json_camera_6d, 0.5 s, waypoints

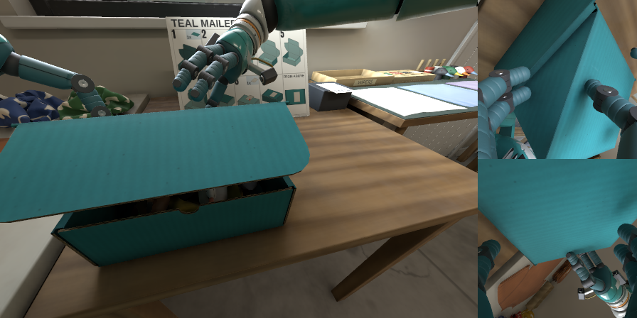R -66 -78 263, -48 86 -20, 15 -15 -98, 121, tips 0 -69 146, 12 69 147, -12 68 147. L -188 -15 202, 50 60 62, 49 -79 37, 56, tips 0 37 146, 12 -35 146, -12 -36 146. Base. Head -12 38. Camera 237, 0 -79 -61
{"right": {"position": [-0.066, -0.078, 0.263], "rotation": [0.867, 0.496, 0.055, 0.147, -0.148, -0.978], "gripper": 0.121, "thumb": [0.000, -0.069, 0.146], "index": [0.012, 0.069, 0.147], "middle": [-0.012, 0.068, 0.147]}, "left": {"position": [-0.188, -0.015, 0.202], "rotation": [-0.714, -0.121, 0.690, 0.488, -0.792, 0.366], "gripper": 0.056, "thumb": [0.000, 0.037, 0.146], "index": [0.012, -0.035, 0.146], "middle": [-0.012, -0.036, 0.146]}, "base": [0.000, 0.000, 0.000], "head": [-0.210, 0.662]}

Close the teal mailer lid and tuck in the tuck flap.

{"right": {"position": [-0.076, -0.074, 0.263], "rotation": [0.866, 0.497, 0.055, 0.146, -0.147, -0.978], "gripper": 0.118, "thumb": [0.000, -0.066, 0.146], "index": [0.012, 0.066, 0.147], "middle": [-0.012, 0.065, 0.147]}, "left": {"position": [-0.188, -0.014, 0.204], "rotation": [-0.715, -0.119, 0.688, 0.490, -0.788, 0.373], "gripper": 0.054, "thumb": [0.000, 0.036, 0.145], "index": [0.012, -0.036, 0.146], "middle": [-0.012, -0.035, 0.147]}, "base": [0.000, 0.000, 0.000], "head": [-0.211, 0.661]}
